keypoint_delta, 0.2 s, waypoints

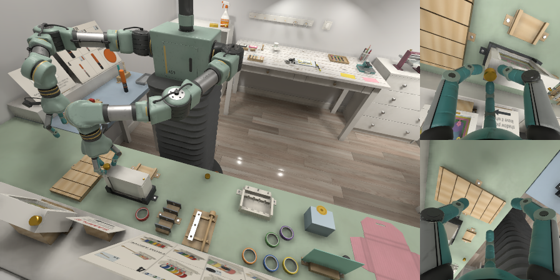R -551 553 627, -2 100 -3, 30 4 95, 85, tips 0 -51 147, 44 25 147, -43 25 146. L -354 603 476, 0 100 0, 84 0 55, 33, tips 0 24 147, 21 -12 147, -21 -12 147. Base. Camera 742, 4 68 73, 100 -6 0

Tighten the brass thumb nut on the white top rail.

R500500500500500500500501500t500500500i499500499m500500500 L500500500493500494508501508t500495500i495503500m505503500 B500499500
